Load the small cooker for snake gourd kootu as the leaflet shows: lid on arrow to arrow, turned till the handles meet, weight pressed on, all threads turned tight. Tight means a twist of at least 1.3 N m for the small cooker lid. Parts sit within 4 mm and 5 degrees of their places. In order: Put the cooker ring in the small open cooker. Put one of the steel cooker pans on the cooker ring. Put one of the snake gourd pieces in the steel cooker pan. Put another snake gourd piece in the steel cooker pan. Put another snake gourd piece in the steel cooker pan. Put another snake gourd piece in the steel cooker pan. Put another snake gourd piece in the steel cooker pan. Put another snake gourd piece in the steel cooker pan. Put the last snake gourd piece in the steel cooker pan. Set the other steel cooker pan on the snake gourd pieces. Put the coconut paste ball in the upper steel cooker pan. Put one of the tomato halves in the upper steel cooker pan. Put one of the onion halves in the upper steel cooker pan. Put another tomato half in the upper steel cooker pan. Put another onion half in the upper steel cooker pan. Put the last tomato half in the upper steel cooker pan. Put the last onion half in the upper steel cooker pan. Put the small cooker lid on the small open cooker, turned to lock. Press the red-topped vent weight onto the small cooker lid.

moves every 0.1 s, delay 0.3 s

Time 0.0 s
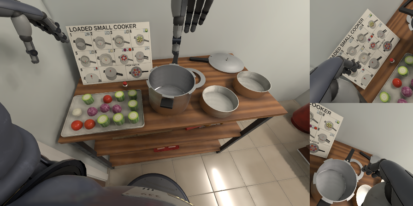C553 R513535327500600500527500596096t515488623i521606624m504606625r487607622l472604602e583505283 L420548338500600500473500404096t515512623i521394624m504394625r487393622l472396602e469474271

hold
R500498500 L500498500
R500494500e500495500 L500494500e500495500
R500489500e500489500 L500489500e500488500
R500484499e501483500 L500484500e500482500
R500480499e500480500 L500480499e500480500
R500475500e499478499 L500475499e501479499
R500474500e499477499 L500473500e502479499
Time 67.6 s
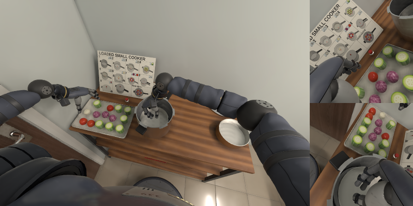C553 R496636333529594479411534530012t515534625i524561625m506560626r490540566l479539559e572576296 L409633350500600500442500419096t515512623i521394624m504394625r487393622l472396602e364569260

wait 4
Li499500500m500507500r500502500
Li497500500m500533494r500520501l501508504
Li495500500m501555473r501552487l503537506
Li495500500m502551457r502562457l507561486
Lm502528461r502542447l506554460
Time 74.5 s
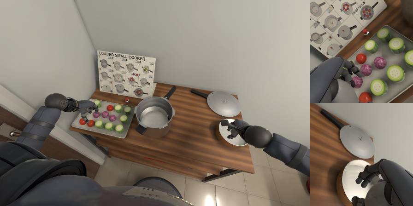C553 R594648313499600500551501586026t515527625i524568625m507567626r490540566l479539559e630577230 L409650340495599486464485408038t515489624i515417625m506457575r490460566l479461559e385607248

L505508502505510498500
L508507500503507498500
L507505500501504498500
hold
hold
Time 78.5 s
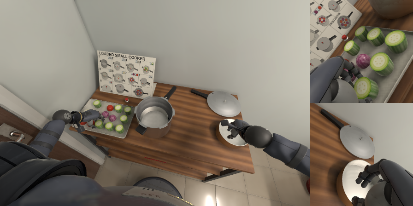C553 R594648313499600500551501586026t515527625i524568625m507567626r490540566l479539559e630577230 L411671340500600499437500422025t515481624i515426625m506456565r491459558l479459553e389611246

L504457500
L511451500r500498499
L520452501
L531459502
L540468503500501500500e502502517
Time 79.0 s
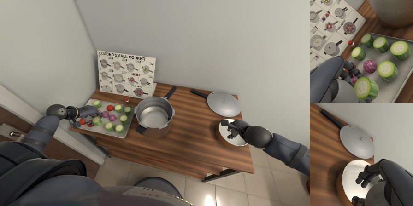C553 R594648313499600500551501586026t515527625i524568625m507567626r490540566l479539559e630577230 L411658340500600500437500422025t515481624i515426625m506455563r490458556l478458551e385607245

L547477503
R500500500500501500500 L551484503
L553488503
L554490503
L553490503500501499500e523516531
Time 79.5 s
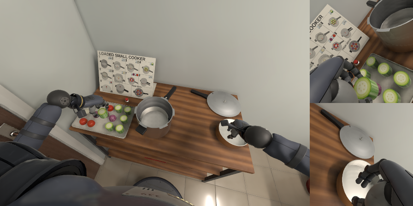C553 R594648313499600500551501586026t515527625i524568625m507567626r490540566l479539559e630577230 L432638341500600500436500423025t515481624i515426625m506455563r490457556l478458551e384607255

L553490502e529518531
L554490502500501500500e533517532
L554490503
L553490503
L552490503500501499500
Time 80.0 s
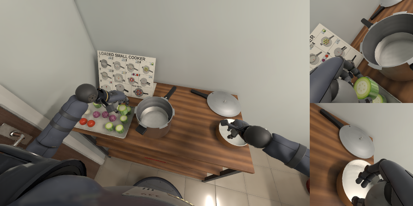C553 R594648313499600500551500586026t515527625i524568625m507567626r490540566l479539559e630577230 L458632343500600500436500423025t515481624i515426625m506455563r490457556l478458551e394613269

L551490503
R500500499 L545494502
L535501501
L523506500
L510509500
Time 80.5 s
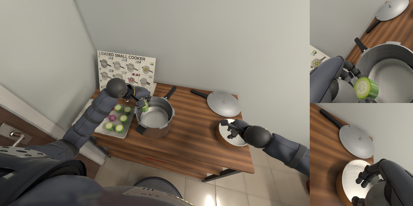C553 R594648313500600500551500586026t515527625i524568625m507567626r490540566l479539559e630577230 L486627344500600499435499424025t515481624i515426625m506455563r490457556l478458551e415619285

L502508500
hold
hold
L500500500
hold
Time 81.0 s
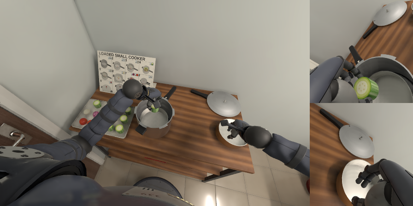C553 R594648313499600500551500586026t515527625i524568625m507567626r490540566l479539559e630577230 L497630344500600499435499424025t515481624i515426625m506455563r490457556l478458551e423621288

R500500500 L500502500
L500507501501501500500
L500517501
L500529501
L500538501
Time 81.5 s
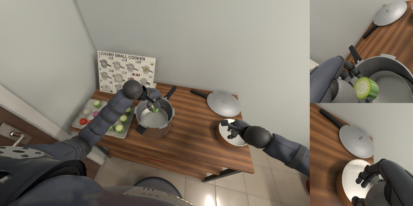C553 R594648313499600500551501586026t515527625i524568625m507567626r490540566l479539559e630577230 L497631345500600500435500424025t515481624i515426625m506455563r490457556l478458551e423621288

L500543501
L500544500
L500541500
L500534500
L500525500
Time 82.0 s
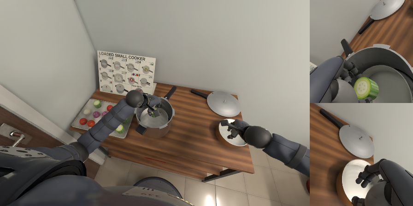C553 R594648313499600500551500586026t515527625i524568625m507567626r490540566l479539559e630577230 L497650345500600500434500425025t515481624i515426625m506455563r490457556l478458551e421624279

L500518499
L500513499t502490499
L499508500t501494499i500506499
Lt500499500i500501500
L500500500t499501500i500499500
